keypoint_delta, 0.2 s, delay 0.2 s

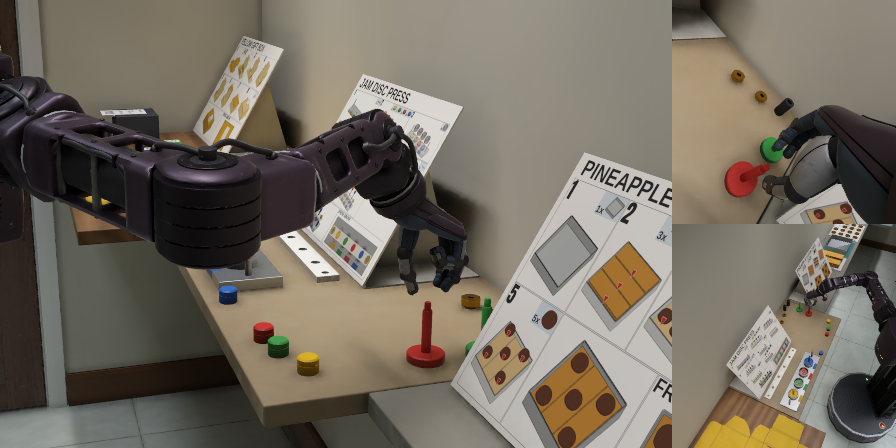R 114 362 1033, 0 100 0, 88 0 47, 28, tips 13 19 104, 20 59 105, 5 59 105, -8 34 55, -18 33 50. Base. Camera 463, 0 27 96, 100 -1 0

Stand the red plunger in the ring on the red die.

R501520501496499498504499503t500500500i500501500m500500500r500500500l500500500
